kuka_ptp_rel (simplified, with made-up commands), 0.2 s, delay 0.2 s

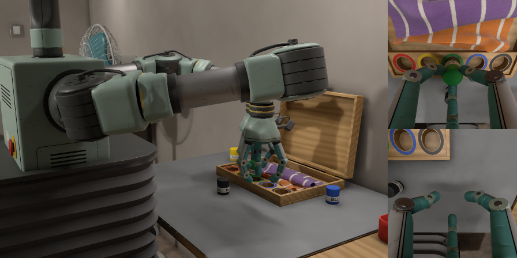R joints 103 36 -104 108 -112 96 -19, 476 -162 104, 0 0 -100, -50 -86 0, 50, tips 0 -33 147, 29 17 146, -29 16 147. L joints 94 5 -100 63 -113 100 -34, 585 -1 76, 0 0 -100, 50 -87 0, 30, tips 0 23 146, 20 -11 146, -20 -11 146. Torso joints 258. Base. Camera -166 -958 451, 48 85 -22, 87 -50 -1

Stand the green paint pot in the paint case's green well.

R: GRIP(50.4)
L: PTP_REL {A1 -0.71, A2 -0.09, A3 -0.16, A4 -0.09, A5 -0.22, A6 -0.69, A7 0.38}
L: GRIP(15.1)
L: SET_thumb({thumb_x 0.0, thumb_y 5.9, thumb_z 1.9})
L: SET_index({index_x 6.8, index_y -5.0, index_z 4.0})
L: SET_middle({middle_x -7.2, middle_y -3.6, middle_z 3.7})
